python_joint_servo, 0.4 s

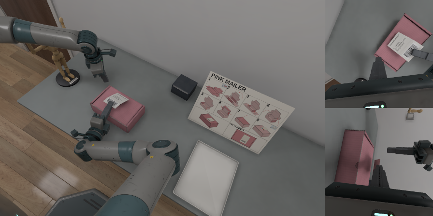R joints 58 6 -121 98 -31 -89 27, 594 111 140, 94 29 -16, 17 -1 99, 0. L joints 77 36 -94 90 71 -73 10, 688 210 172, 17 -1 -98, -73 -67 -12, 0. Torso joints 827. Base. Camera 239 -290 918, 51 19 -84, 48 -87 10
right.servo_j([1.009, 0.102, -2.109, 1.705, -0.538, -1.546, 0.477])
right.gripper.move(0.000)
left.servo_j([1.349, 0.628, -1.634, 1.577, 1.239, -1.276, 0.172])
left.gripper.move(0.000)
torso.move(0.827)
base.move(0.000, 0.000, 0.000)

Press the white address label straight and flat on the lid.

right.servo_j([0.975, 0.092, -2.119, 1.647, -0.564, -1.524, 0.503])
left.servo_j([1.322, 0.551, -1.638, 1.553, 1.204, -1.276, 0.232])
